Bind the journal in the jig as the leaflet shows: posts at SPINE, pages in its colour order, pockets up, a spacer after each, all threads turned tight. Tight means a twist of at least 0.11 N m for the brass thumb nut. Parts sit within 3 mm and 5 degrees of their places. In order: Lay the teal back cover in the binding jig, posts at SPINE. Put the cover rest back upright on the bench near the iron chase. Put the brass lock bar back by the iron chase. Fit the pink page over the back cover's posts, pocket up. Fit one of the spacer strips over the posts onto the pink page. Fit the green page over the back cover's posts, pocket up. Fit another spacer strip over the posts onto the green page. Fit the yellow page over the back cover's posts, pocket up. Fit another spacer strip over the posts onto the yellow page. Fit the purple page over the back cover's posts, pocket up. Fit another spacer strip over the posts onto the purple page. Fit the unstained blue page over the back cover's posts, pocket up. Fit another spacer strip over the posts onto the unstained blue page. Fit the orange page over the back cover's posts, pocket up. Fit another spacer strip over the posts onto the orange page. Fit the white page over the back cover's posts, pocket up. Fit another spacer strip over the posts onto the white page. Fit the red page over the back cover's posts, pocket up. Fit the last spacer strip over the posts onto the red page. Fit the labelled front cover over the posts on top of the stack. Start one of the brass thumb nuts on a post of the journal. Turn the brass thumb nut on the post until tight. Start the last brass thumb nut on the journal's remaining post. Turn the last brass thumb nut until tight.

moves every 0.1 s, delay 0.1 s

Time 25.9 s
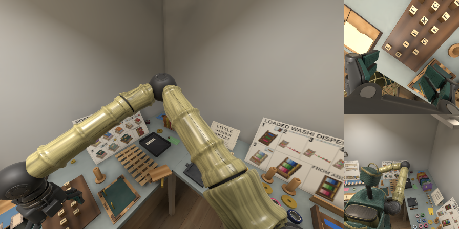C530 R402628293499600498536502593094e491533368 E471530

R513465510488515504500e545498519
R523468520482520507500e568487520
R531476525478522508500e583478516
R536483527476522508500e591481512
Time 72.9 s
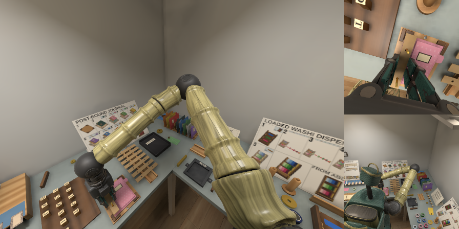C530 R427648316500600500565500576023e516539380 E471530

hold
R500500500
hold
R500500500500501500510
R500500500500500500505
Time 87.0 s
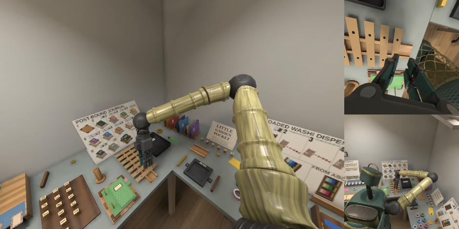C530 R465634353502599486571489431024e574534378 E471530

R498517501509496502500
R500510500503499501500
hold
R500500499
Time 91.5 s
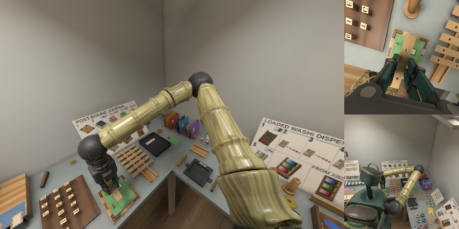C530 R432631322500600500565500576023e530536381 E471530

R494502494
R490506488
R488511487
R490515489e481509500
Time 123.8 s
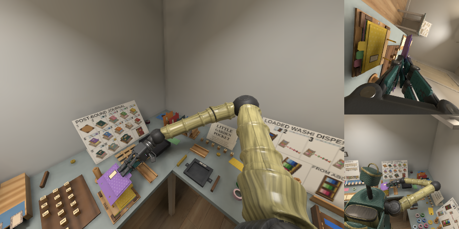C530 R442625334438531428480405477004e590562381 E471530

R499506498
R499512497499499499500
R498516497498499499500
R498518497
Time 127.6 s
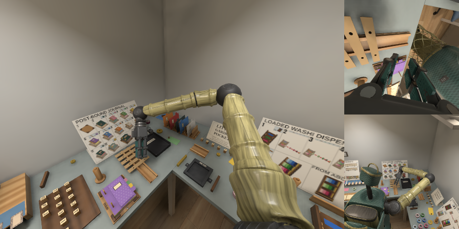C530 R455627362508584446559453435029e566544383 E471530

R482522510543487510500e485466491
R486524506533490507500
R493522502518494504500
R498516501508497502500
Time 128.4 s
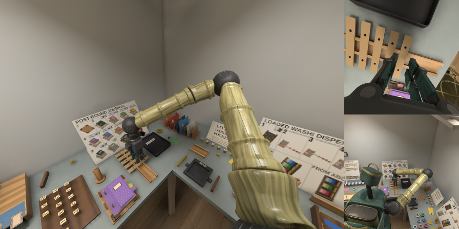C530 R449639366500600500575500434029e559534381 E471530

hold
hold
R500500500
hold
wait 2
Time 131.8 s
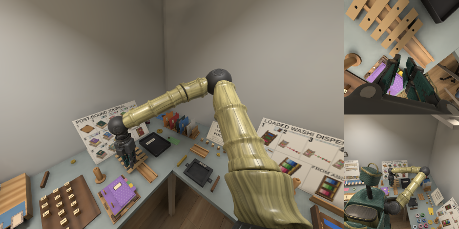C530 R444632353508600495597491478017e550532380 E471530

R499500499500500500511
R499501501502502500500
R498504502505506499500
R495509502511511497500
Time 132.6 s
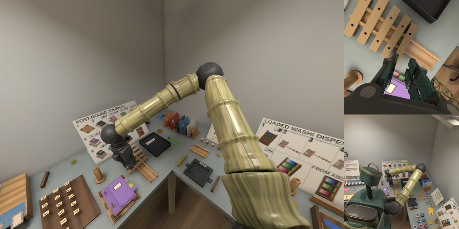C530 R441638354515597517587495451028e531523376 E471530

R495507502510511498500
R498504501506505499500
hold
hold
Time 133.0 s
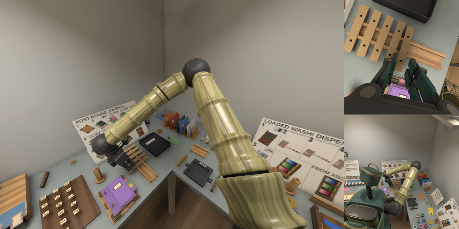C530 R439641355521594527580500440028e523521374 E471530

hold
hold
hold
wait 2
R500506500500501500500
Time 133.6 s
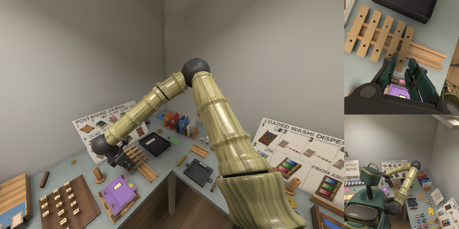C530 R439641355521594527580500440028e523521373 E471530

R500513501
R500515501
R500513500e496509504
R500509499e497508503
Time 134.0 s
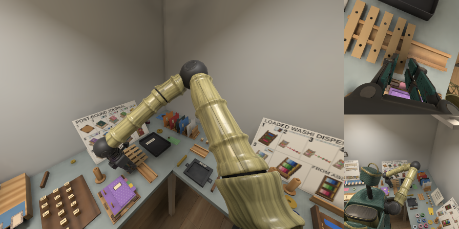C530 R439646356521594527579500439028e521523374 E471530

R500507500e498505502
hold
hold
R500500499
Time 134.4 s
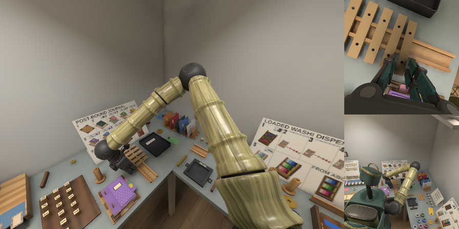C530 R439649356521594527579500439028e520526375 E471530

hold
R500500500500500500491
hold
hold
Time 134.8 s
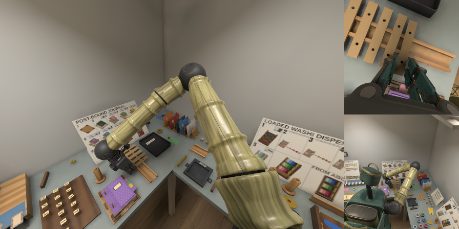C530 R439649356521594527579500439023e520526375 E471530

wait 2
R499500499500500500495
hold
R500500500
hold
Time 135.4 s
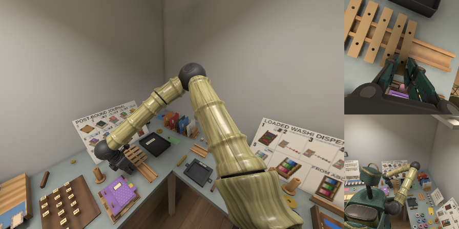C530 R439649356521594527579500439023e520526375 E471530

hold
hold
R501499500500503500500
R502498500500505500500
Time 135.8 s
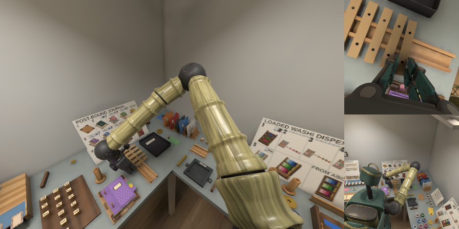C530 R440649356521594527578500438023e520526375 E471530

R503499501500504500500
R503501501500503500500
hold
hold
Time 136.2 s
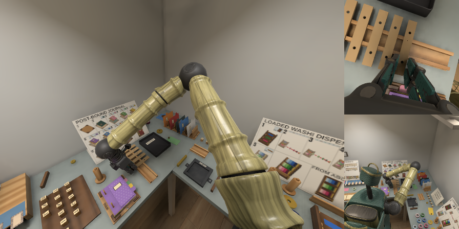C530 R441649356522594526575500434023e521525375 E471530

hold
R500500499500500500510
R500500500500500500506
R500500500
hold
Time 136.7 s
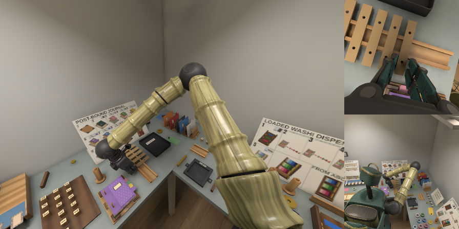C530 R441649356522594526575500434029e521525375 E471530

R500496500
R500490500e505497499
R504486504497500503500e523500504
R511486512491500508500
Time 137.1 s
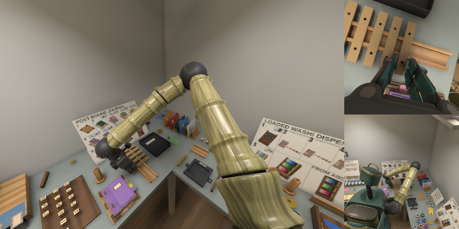C530 R441646356522594525575500434029e525525376 E471530

R516488518487500512500
R519491521485500513500
R515494518487500511500e563523509
R510496512491500508500
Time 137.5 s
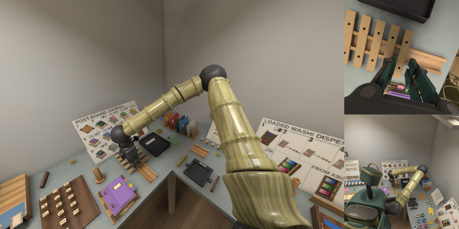C530 R447642364506600507575500434029e553532380 E471530

R506498506495500504500
R502499502
hold
R500500500
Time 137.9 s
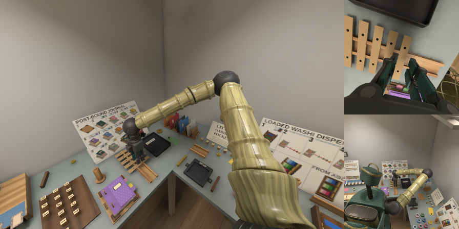C530 R450641366500600500575500434029e559534381 E471530

R500500500
R499503500
R499508499500499500500
R499514499
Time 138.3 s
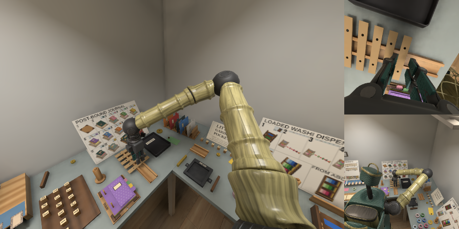C530 R449642366500600500575500434029e558535381 E471530

R499519499500499500500
R499519499e496512505
R500515500
R500508500
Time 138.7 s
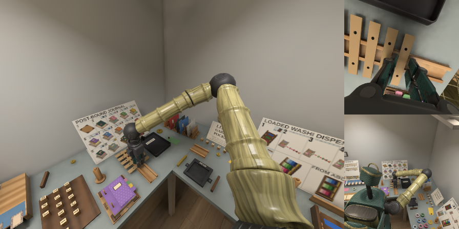C530 R449649366500600500576500435029e556539383 E471530

R500503499
hold
hold
R500502500500500501489
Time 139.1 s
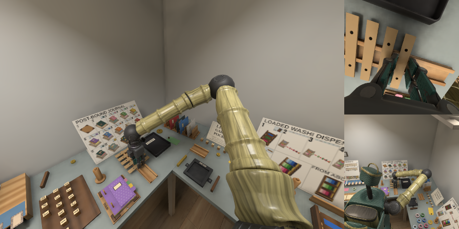C530 R449650366500600500576500435029e556539383 E471530

hold
hold
R499502500
hold
R499502500499499500494
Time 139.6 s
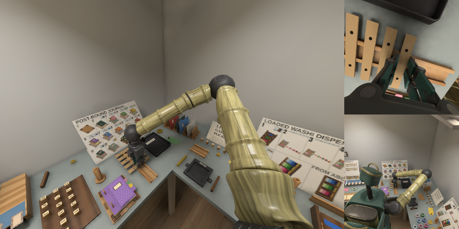C530 R449650366500600501576500435023e556539383 E471530

hold
hold
hold
R500494500
R499484498499498500500
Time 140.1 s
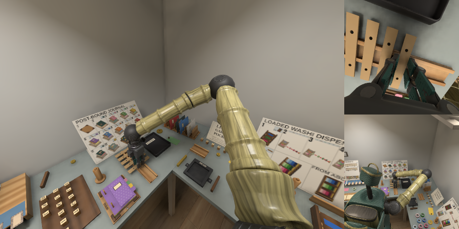C530 R449650366500600500577500436023e556538382 E471530

R496470489498488498500e500488496
R492461477497475496500e491485495
R490469475497474496500e487489497
R494487485498486497500
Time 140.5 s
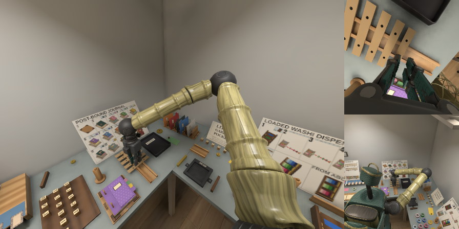C530 R447636359504600497591495459017e554533381 E471530

R499498496499496499500
hold
hold
hold
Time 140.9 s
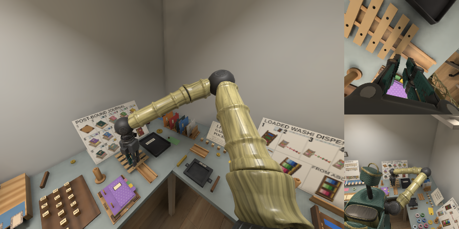C530 R446636358505600496592494462017e553533381 E471530

R498501499503502499511
R496503499506505498500
R492506497510509496500
R489508497514513494500
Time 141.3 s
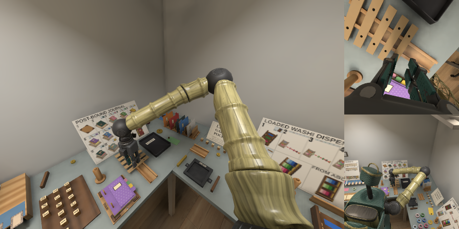C530 R445637357508600504589494455028e546529379 E471530

R488509497517514493500e448479488
R489509497517514493500e447483487
R492506497513511495500
R495503498508506497500
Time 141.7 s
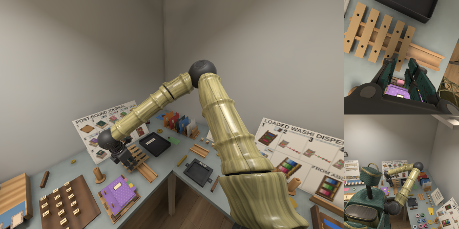C530 R441641356520595524578499438028e526522374 E471530

R498501499504503499500
hold
hold
R500506500
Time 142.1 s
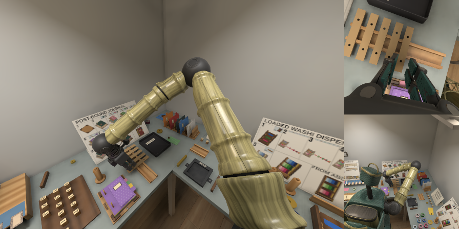C530 R440641356522594526577500436028e523521373 E471530

R499512500
R499515500
R499514500500501500500e495510504
R500511500
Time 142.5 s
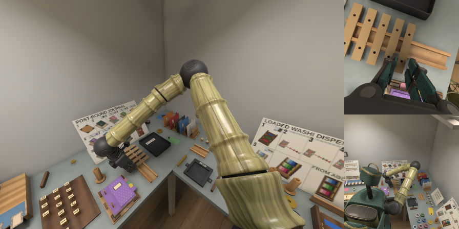C530 R440647356522594526576500435028e521524374 E471530

R500508500500500500500
R500505500
hold
hold
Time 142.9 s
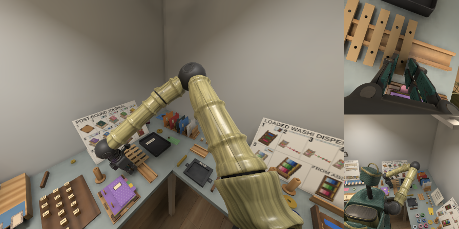C530 R440649356522594526576500435028e520525375 E471530

hold
R500499500500500500491
hold
hold
hold
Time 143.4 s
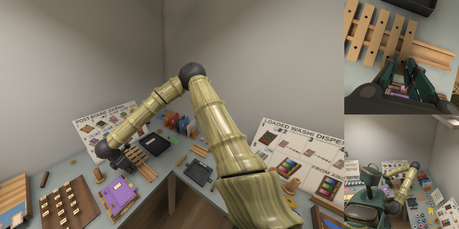C530 R440649357522594526576500435023e520525375 E471530

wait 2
R502500498
R503500496500501500500
R504500495500502500500
R504500495500502500500
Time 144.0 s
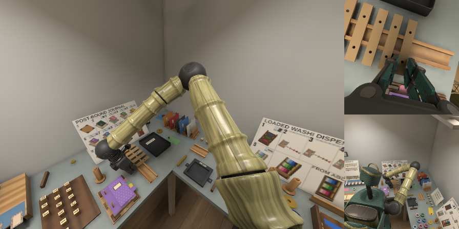C530 R441649355522594526575500434023e520525375 E471530

R503500497
hold
hold
hold
R500500500500500500510
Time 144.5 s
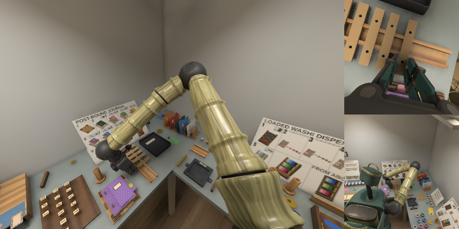C530 R442649355523594526575500433023e520525375 E471530

R500500500500500500508
hold
hold
R500495500
R500488500e505496499
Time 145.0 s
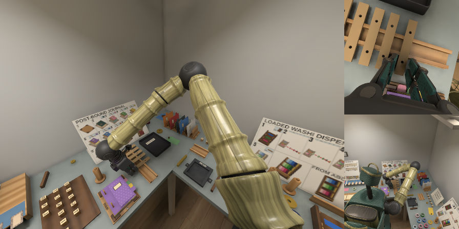C530 R442649355523594526575500433031e521524374 E471530

R503485503496500503500e524500505
R508488509489500510500
R512492515484499515500
R514495517481499517500e579530515
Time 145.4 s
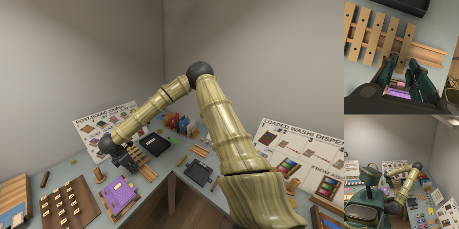C530 R444644357514598516575500433031e540527379 E471530

R512498514483499514500e569533512
R508499510488500510500
R504500505494500506500
hold
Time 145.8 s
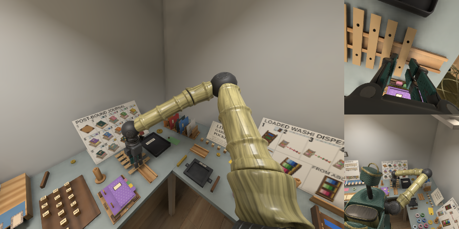C530 R448643362496600495575500434031e560538381 E471530

R500499500
hold
hold
R499509499
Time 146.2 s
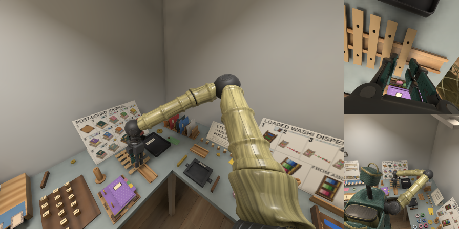C530 R448643362495600494575500434031e561538382 E471530

R499517498499500500500
R499519499
R500516500e498511504
R500509499e498506502
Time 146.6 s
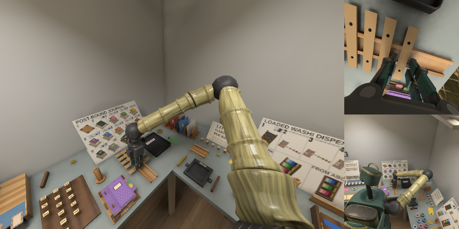C530 R448649362495600493575499434031e559541383 E471530

Re500502501
hold
hold
R500501500500500500488
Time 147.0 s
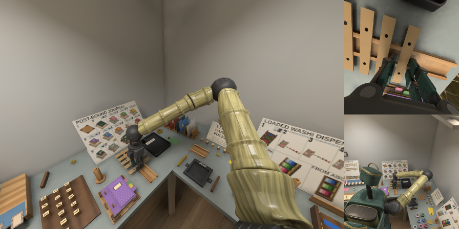C530 R448651362495600493575499434031e559542383 E471530

hold
hold
hold
hold
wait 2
